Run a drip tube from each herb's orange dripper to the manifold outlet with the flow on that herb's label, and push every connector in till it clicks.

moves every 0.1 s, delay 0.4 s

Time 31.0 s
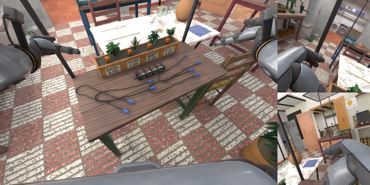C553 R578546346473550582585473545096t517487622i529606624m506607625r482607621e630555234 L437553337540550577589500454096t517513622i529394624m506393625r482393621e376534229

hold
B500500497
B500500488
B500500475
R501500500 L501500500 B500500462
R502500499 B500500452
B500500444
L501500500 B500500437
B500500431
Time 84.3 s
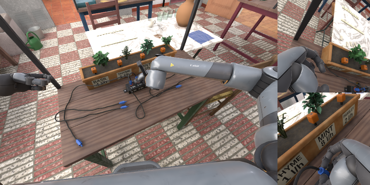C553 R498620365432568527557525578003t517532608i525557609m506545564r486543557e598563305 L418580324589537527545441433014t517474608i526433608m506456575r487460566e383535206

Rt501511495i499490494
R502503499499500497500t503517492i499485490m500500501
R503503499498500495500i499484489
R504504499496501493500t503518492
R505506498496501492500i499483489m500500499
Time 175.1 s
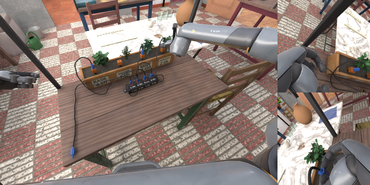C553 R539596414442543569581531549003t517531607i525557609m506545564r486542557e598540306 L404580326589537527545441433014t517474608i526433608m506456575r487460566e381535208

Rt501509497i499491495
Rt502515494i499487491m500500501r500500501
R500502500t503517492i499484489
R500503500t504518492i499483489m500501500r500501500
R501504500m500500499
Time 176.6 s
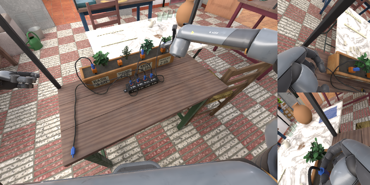C553 R539597415441542569581531550001t516532607i525556609m506545563r486543556e598541307 L404580326589537527545441433014t517474608i526433608m506456575r487460566e382535209

hold
hold
hold
R503519500t502519491i498483488
R502521499498501500500t502520491e497502502
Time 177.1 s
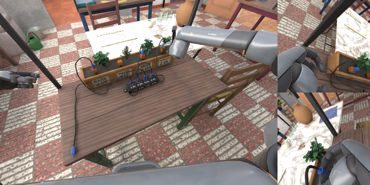C553 R539598416441541570581531550002t518532607i525556609m506545563r486543556e598542308 L404580326589537527545441433014t517474608i526433608m506456575r487460566e382535209

R502521500e497503502
R502518500
hold
hold
R503520500
R503522500
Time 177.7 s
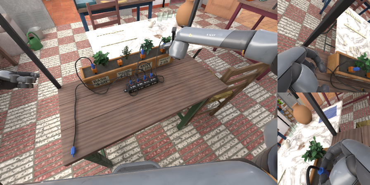C553 R538598416441541570581531550002t518532607i525556609m506545563r486543556e597541308 L404580326589537527545441433014t517474608i526433608m506456575r487460566e382535209

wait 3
R502516500
R502509500
R502503500
R502498500
R502498500
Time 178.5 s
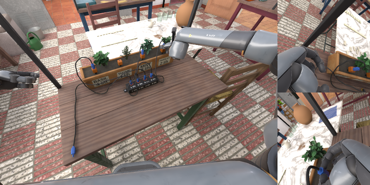C553 R539598416441540570581531550002t518532607i525556609m506545563r486543556e597541309 L404580326589537527545441433014t517474608i526433608m506456575r487460566e382535209

hold
Rt505519490i499482486
hold
Rt504514493i499486490
Rt501505498i499495497 L502501497498499501500
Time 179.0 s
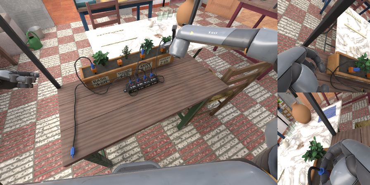C553 R538598414442542569581532549001t515533607i525556610m506545563r486543556e598540307 L404580326589537527545441433014t517474608i526433608m506456575r487460566e382535208

R502499501t500499500i500501500 L504503494496498503500
Rt500499500 L507505489493496505500
R502499500t500498500i500503500 L509507485490494506500
R504497497t500498500i500503500 L510509482488493508500
R507494493t501495500i501507500m500500502r500499502 L512510480486493509500
R510491488500499500500t502493500i501509499m500499506r500499505 L512510480486493510500
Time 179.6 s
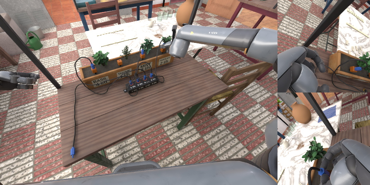C553 R539597414442542569581532549002t515532607i525556610m506545563r486543556e598540307 L405580325588540527547440435014t517474608i526433608m506456575r487460566e382534207

R512490484499497500500t502495500m500498507r500498506 L512510480486493510500
R513490483496494501500t501500500m500499507r500498506 L512510479486492509500
R512491483494491501500t501502500i500501500m500500505r500499505 L511510479486492509500
R511492482493488502500m500501504r500500504 L511510480486493509500e497497508
R511493483491485502500 L512510481485493510500e493499512
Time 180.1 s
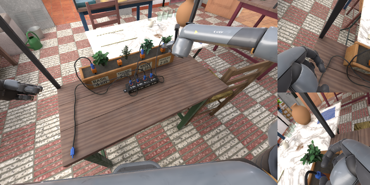C553 R541595411442543569581532549012t515526607i525564609m506544566r487542558e601538303 L410586315577559527564436458014t517474608i526433608m506456575r487460566e385530202

R511493484491484503500 L512510481485492510500e493495516
R511493485491484503500 L512510480486492509500e494495519
R511493484491484503500 L513510480486492509500
R511492484491484503500 L513510480486493509500
R510493484491484503500 L512511480485493509500
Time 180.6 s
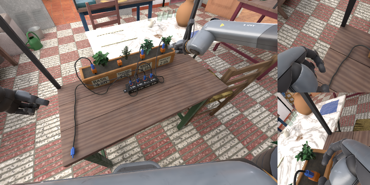C553 R547591401429548552570540559013t517526607i526567609m506544574r487540566e611532293 L416593303561577519579441485014t517474608i526433608m506456575r487460566e384527205

R510494484491483503500 L512510481485492509500
R510494484491483503500 L512510481486492510500
R511494484491484503500 L512511480486493510500
R511494484491484503500 L512511480486493509500
R510494484491484503500 L512511481486492509500
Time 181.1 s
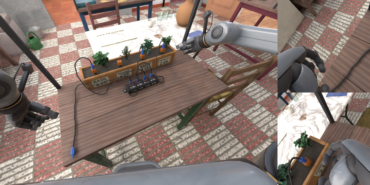C553 R552587392417550524551552568013t517526607i526567609m506544575r487540566e617535285 L421599293546588506588453510014t517474608i526433608m506456575r487460566e380525218

R510495484491484503500 L511513482485492509500
R510495485491484502500 L510516484485492509500
R510495486491485502500 L509518486486492509500
R508496487492487502500 L507519488486492509500
R506497490494491501500 L506519489487493509500
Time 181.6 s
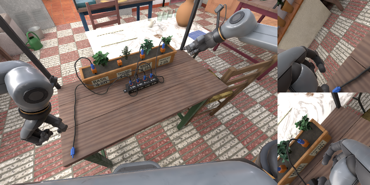C553 R559583381413546485524568570013t517526607i526567609m506544575r487540566e618538285 L428605280529595485591478536014t517474608i526433608m506456575r487460566e377527240

R503498494497494501500 L506518491489494507500e511515530
L504513493492495505500e508509520
R500500499499499500500 L503507496495497503500e505509511
L501503498e502505504
R500500500
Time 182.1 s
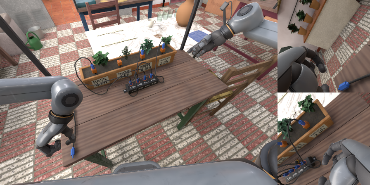C553 R564580373418539457504578563013t517526607i526567609m506544575r487540566e615540289 L433615272516591463586506551014t517474608i526433608m506456575r487460566e380537262

hold
hold
L500506502
L500512504
L500518506500501500500
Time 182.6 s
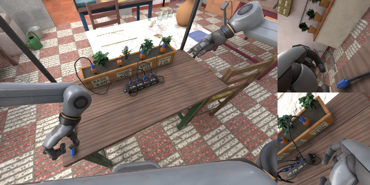C553 R564580372419538454502579561013t517526607i526567609m506544575r487540566e614540290 L434619270514588455582515555014t517474608i526433608m506456575r487460566e383540268

L500521505
L500519502500501500500
L500514499
L501510498
L500506499
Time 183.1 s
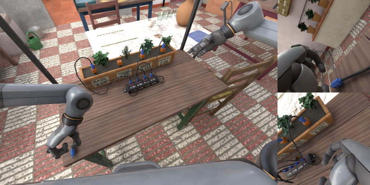C553 R564580372419538455502579561013t517526607i526567609m506544575r487540566e614540290 L434624271514588455583515554014t517474608i526433608m506456575r487460566e384542271

L500503500
hold
hold
L500502500i500502501
L500503500t500498500i499504501
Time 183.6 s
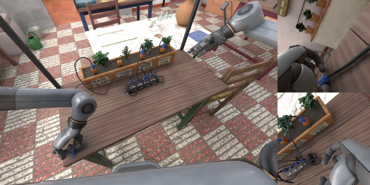C553 R564580372419538455502579561013t517526607i526567609m506544575r487540566e614540290 L434631272513588455583515553014t517474608i526433608m506456575r487460566e385546273

L500503499i499505500
Lt501497501i500505500
Li500505500
Lt501497501i500505500
Lt501497500i500505500
Lt501497500i500505500
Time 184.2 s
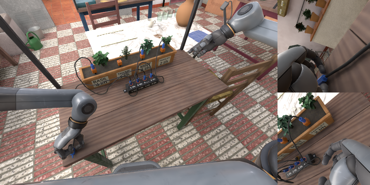C553 R564580372419538455502579561013t517526607i526567609m506544575r487540566e614540290 L434632272513589455583514553010t516473607i525436609m506456575r487460566e385547274

Lt501497500i500505500
Lt501500499i500501499
Lt501496498i500504497m500500497r500499498
Lt502493497i500507496r500500497
Lt502492497m500500497
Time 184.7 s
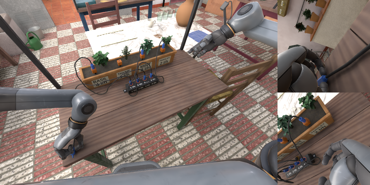C553 R564580372419538455502579561013t517526607i526567609m506544575r487540566e614540290 L434632272513589455583515553003t517469607i525443609m506456575r487460566e385547274

Li499508496m500500497r500500497
L500499500t501492498m500500497r500500497
L500496501500500500500m500500497r500500497
L501488502501500500500t501494498i499507497m500500497r500500497
L502480503502500501500t502497499i500505498m500500497
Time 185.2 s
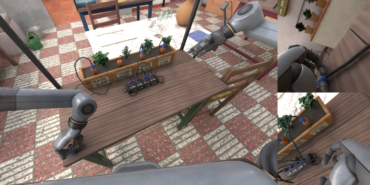C553 R564580372419538455502579561013t517526607i526567609m506544575r487540566e614540290 L434632272513589455583515553002t517468606i525444608m506456572r487460564e385547274

L505473509506500501500t502498500i500504498m500500497r500499498
L508468516510501502500m500500497r500499498
L511466523513501503500t501497499m500499498
L514468528516501504500r500499499e508480508
L516468530518502504500r500499499e510478510
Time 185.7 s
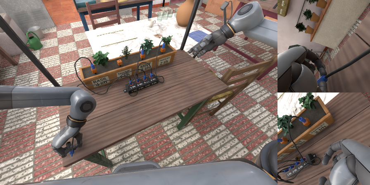C553 R564580372419538455502579561013t517526607i526567609m506544575r487540566e614540290 L435627272513589457583514554002t516468607i525444609m506456567r487460559e385544272

L516468531518502504500e513474511
L516470532518501504500r500499500e516473512
L516473533519501504500e518470511
L517479535519502504500e520476513
L519485538518502504500e521485517
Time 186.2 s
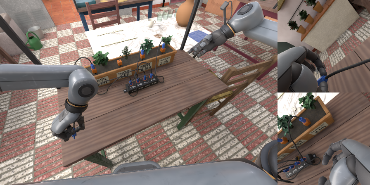C553 R564580372419538455502579561013t517526607i526567609m506544575r487540566e614540290 L441609286506598482584505554003t517469607i525444609m506455564r487458557e387534274

L520490540518501503500
L521494542519501503500
L521496542519502504500t501496498i500505497e531485518
L521495542519502504500t501495498i500506497m500500499e534483516
L520495542519502504500t501494498r500500499
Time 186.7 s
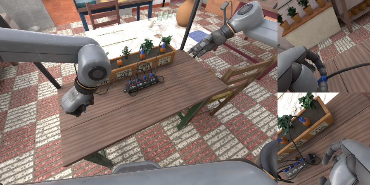C553 R564580372419538455502579561013t517526607i526567609m506544575r487540566e614540290 L450595307498599517585493551003t517469607i525444609m506455564r486457557e398521282

L520496543519502504500t501493498i500507496
L520496543519502503500t501492497i499508495
L520496543519501503500
L521496542519501504500t501491497i499510495
L520496542519502504500t502491497
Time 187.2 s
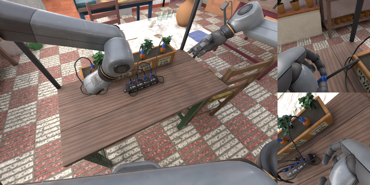C553 R564580372419538455502579561013t517526607i526567609m506544575r487540566e614540290 L461592331491586550588483545002t517468607i525444609m506455564r486457557e414515293

L516500539518502504500
L511504533516502503500
L505506524511502502500
L501506514507501501500
L500505506t502493498i499508495
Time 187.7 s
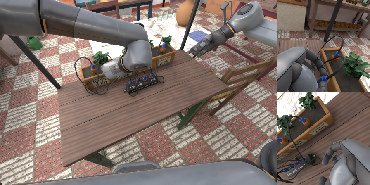C553 R564580372419538455502579561013t517526607i526567609m506544575r487540566e614540290 L472588356487563577590475535002t516468607i525444609m506455563r486457556e431517300

L499502501501500500500t502496499i500506496
Li500505497
Lt502496499
Lm500500501r500500501
L499501502500500501500
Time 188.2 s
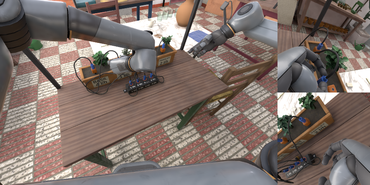C553 R564580372419538455502579561013t517526607i526567609m506544575r487540566e614540290 L475590368487547587592473529002t516468607i525444609m506455563r486457556e439520303

L499501507501500501500
L498502514502500502500
L497503521502500503500
L497504524502500503500
L497504522502501502500
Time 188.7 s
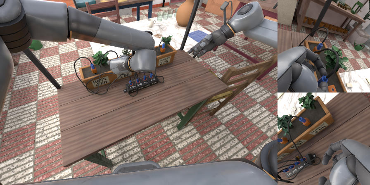C553 R564580372419538455502579561013t517526607i526567609m506544575r487540566e614540290 L475590369486546587592473529002t517469608i525444609m506455564r486457557e439521303

L497504517502501502500
L498505509
L500506503
L500505501
L500505500
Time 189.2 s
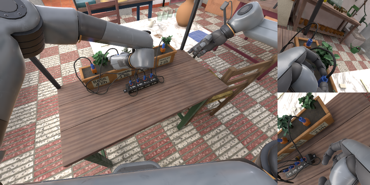C553 R564580372419538455502579561013t517526607i526567609m506544575r487540566e614540290 L473592379484543589593476528003t517469608i525444609m506455564r486457557e443525305

L500504499
L500503499
Lt500494498i499506496
Lt500493498i499507496m500500499
Lt500492497i499508495r500500499
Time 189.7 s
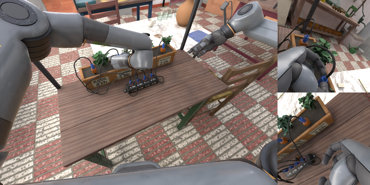C553 R564580372419538455502579561013t517526607i526567609m506544575r487540566e614540290 L473595382484541590593477527003t517469608i525444609m506455564r486457557e444527306

Li499509495
L500502500t501490497i499510494
L500500501
L500498501499500501500
L500495500498499501500t501491497
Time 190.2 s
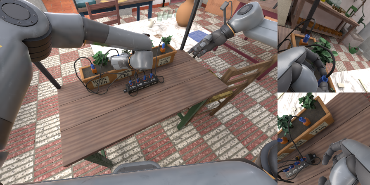C553 R564580372419538455502579561013t517526607i526567609m506544575r487540566e614540290 L473595382484541590593477527002t517469607i525445609m506455564r486457557e444527306

L500494500496499502500t501494498i499507496
L500496499495500502500t502497499i500505497
L500500499495500502500
L499503500t501496499r500500501
L500505500m500500501
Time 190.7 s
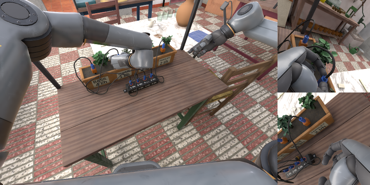C553 R564580372419538455502579561013t517526607i526567609m506544575r487540566e614540290 L473594382483543589594478528002t516468607i525445609m506455563r486457556e445527306

L500505500
L500504499
L500503499
L499503500t501494498
L499503501t501493498i499507496m500500499
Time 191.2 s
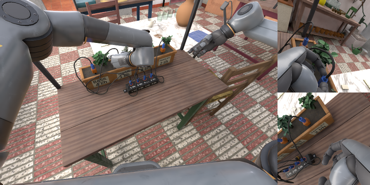C553 R564580372419538455502579561013t517526607i526567609m506544575r487540566e614540290 L473594382482548586594483529003t516469608i525445609m506455564r486457557e445527306

Lr500500499
Lt501492497i499508495
Lt501491497i499509495
L500501500i499509494
L500499501t501490497
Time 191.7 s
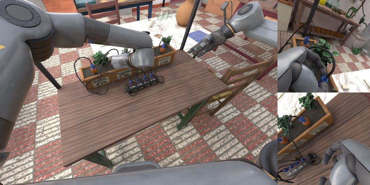C553 R564580372419538455502579561013t517526607i526567609m506544575r487540566e614540290 L472595382482548586594482530003t517469608i525445609m506455564r486457557e445528306

L499497501501500500500
L498496500503500500500t501492497i499508495
L497497500503500499500t501495499i499506497
L498500500t502496499i500505497
L499504500501501500500
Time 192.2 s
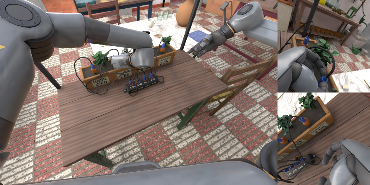C553 R564580372419538455502579561013t517526607i526567609m506544575r487540566e614540290 L473595382482548586594483529002t516469607i525445609m506455563r486457556e445528306

L500506499m500500501r500500501
L501505499500500500500
L500506500t500494498i499506496
L500506501t500493498i499507496m500500499
Lt500492498i499508496r500500499
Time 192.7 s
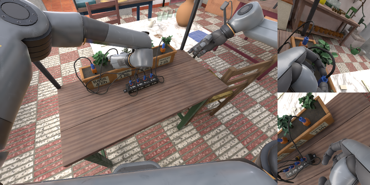C553 R564580372419538455502579561013t517526607i526567609m506544575r487540566e614540290 L472595382483545588594481528003t517469608i525444609m506455563r486457556e444527306

Lt500491497i499509495
hold
hold
hold
L500506501t501486494i499514491m500500501r500500501
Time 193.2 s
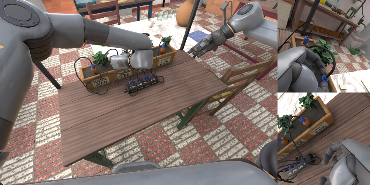C553 R564580372419538455502579562013t517526607i526567609m506544575r487540566e614540290 L472595382482544588594481528002t517469607i525444609m506455563r486457557e445528307

Lt502482492i499517489
L501507500
hold
L501508501i499517488m500500499r500500499
L501509501
L500510501
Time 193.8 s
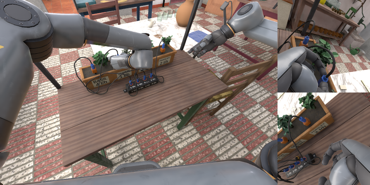C553 R564580372419538455502579562013t517526607i526567609m506544575r487540566e614540290 L472595382482544588594481528002t517468607i525444609m506455564r486457557e445528307

L500512501
L500515501t504481491i499517489
L499516501
L499518502
L498516503
